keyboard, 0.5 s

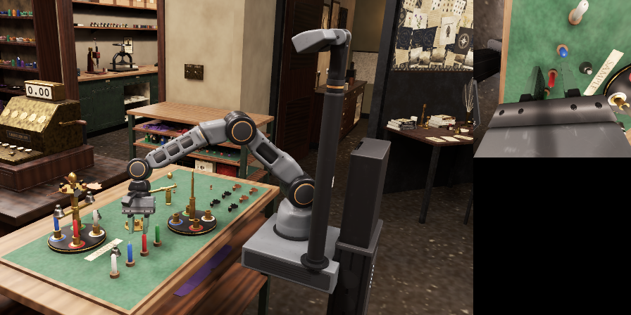R -280 609 1123, 3 94 -35, -100 0 -6, 31. Base. Camera 731, 1 30 95, 100 -4 0

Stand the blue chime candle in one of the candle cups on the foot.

> a20 f7 s12 i1 q1
